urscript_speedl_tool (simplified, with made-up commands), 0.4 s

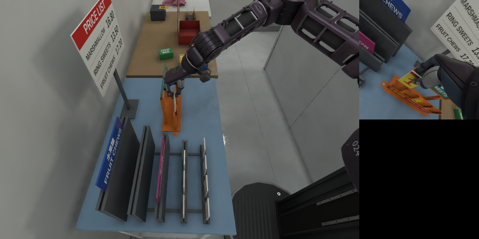R -29 439 442, -2 100 0, -100 -2 3, 0, tips 13 32 104, 20 45 105, 5 45 105, -8 36 48, -18 35 44. Base. Camera 1482, -2 80 60, 100 2 0

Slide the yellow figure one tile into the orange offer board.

speedl(in_tool([-0.001, 0.005, 0.024, 0.00, 0.00, 0.00]), a=5)
rq_move(255)
set_thumb([0.000, 0.000, 0.000])
set_index([0.000, 0.000, 0.000])
set_middle([0.000, 0.000, 0.000])
set_ring([0.000, 0.000, 0.000])
set_little([0.000, 0.000, 0.000])
set_base([0.000, 0.000, 0.000])
